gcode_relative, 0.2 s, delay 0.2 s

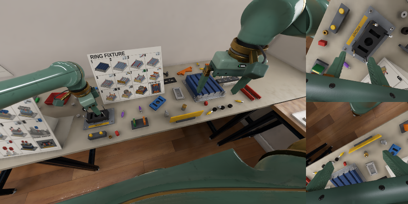R 311 -294 297, 0 0 -100, 29 96 0, 110. L 469 185 128, 0 0 -100, 94 35 0, 49. Base. Camera 127 -19 550, 59 -15 -80, -25 -97 0

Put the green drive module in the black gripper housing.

T2 G91 G1 X-12.5 Y-22.2 Z0.0 A-0.1 B0.0 C8.4 S43.0
